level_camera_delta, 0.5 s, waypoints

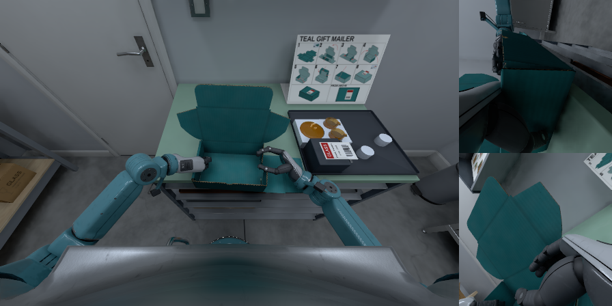R 108 458 274, -100 6 3, 2 -15 99, 34, tips 21 26 123, 21 75 125, 6 75 125. L -116 514 306, 4 76 65, -100 5 1, 8, tips 15 -38 122, 22 -60 124, 4 -62 124. Base. Head 0 56. Camera 541, 0 83 56, 100 0 0

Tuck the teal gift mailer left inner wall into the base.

R510491497498500500508t494492501i500500500m498500500 L498515500505502501492t501495499i498503500m500503500 B500500500 E501499
